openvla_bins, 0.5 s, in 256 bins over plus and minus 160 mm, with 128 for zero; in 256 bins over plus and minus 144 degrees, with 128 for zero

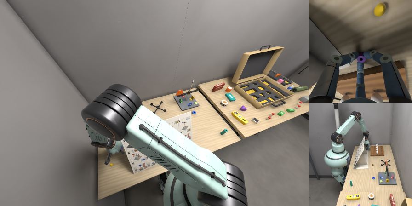R -232 320 708, 12 58 80, -78 -45 44, 16, tips 0 -14 146, 15 9 146, -15 8 146. Base. Camera 771, 0 -62 -78

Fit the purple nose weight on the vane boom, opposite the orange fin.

122 100 108 129 129 129 3 128 128 128 128 128 128 128 128 128 128 128 128
